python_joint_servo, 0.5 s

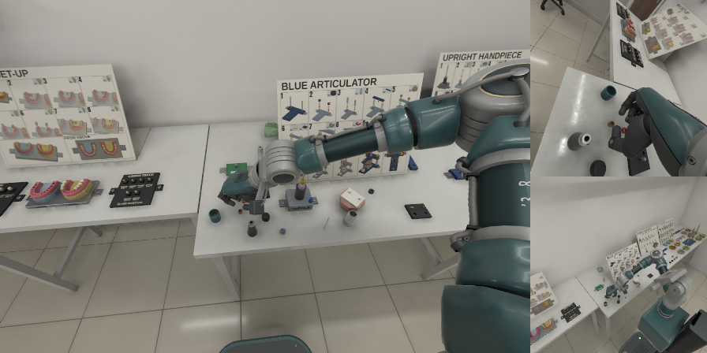R joints 106 35 -124 117 74 -27 25, 454 29 28, 1 0 -100, 41 91 1, 11, tips 17 28 106, 17 65 108, 7 43 74, -10 40 66, -22 39 59. Torso joints 562. Base. Head -6 49. Camera 131 -10 520, 65 -6 -75, -10 -100 0
arm.servo_j([1.848, 0.604, -2.158, 2.035, 1.298, -0.468, 0.428])
arm.gripper.move(0.011)
arm.move_thumb(0.017, 0.028, 0.106)
arm.move_index(0.017, 0.065, 0.108)
arm.move_middle(0.007, 0.043, 0.074)
arm.move_ring(-0.010, 0.040, 0.066)
arm.move_little(-0.022, 0.039, 0.059)
torso.move(0.562)
base.move(0.000, 0.000, 0.000)
head.move(-0.098, 0.851)

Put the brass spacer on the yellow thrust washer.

arm.servo_j([1.803, 0.598, -2.160, 2.014, 1.245, -0.458, 0.447])
arm.move_little(-0.021, 0.039, 0.060)
